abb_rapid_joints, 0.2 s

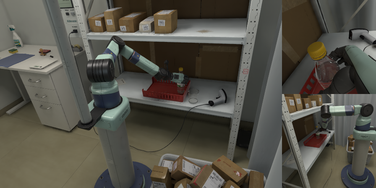R joints -19 89 -49 84 21 -23 114, 693 -235 625, 80 5 -60, 7 -100 2, 93, tips 15 -7 124, 21 100 125, 4 101 125, -13 98 122, -28 96 106. Camera -749 -616 1396, 76 40 -52, 41 -91 -10
MoveAbsJ [-18.8,89.3,-48.7,84.0,20.9,-22.8,114.4], vmax, fine, tool0;
g_MoveTo 92.7;
Set_thumb [15.1,-7.2,124.1];
Set_index [21.3,99.9,125.1];
Set_middle [3.9,101.2,125.4];
Set_ring [-12.8,98.2,121.6];
Set_little [-27.6,96.3,106.0];

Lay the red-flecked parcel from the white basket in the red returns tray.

g_MoveTo 91.4;
Set_thumb [15.1,-6.9,124.4];
Set_index [21.2,99.8,125.4];
Set_middle [3.9,99.7,125.6];
Set_ring [-12.7,100.1,121.8];
Set_little [-27.5,97.6,105.4];
